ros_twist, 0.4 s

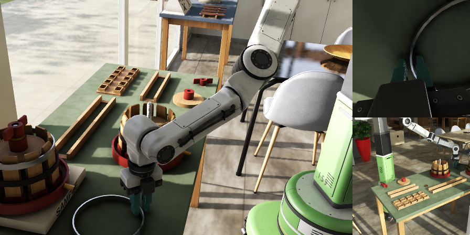R 798 342 18, 0 0 -100, 95 31 0, 21. Base. Camera 896 1100 692, -20 -86 -47, -98 19 7

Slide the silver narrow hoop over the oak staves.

twist: {linear: {x: 0.000, y: 0.000, z: 0.001}, angular: {x: 0.00, y: 0.00, z: 0.00}}
gripper: {position: 0.000}
cmd_vel: {linear: {x: 0.000, y: 0.000}, angular: {z: 0.000}}
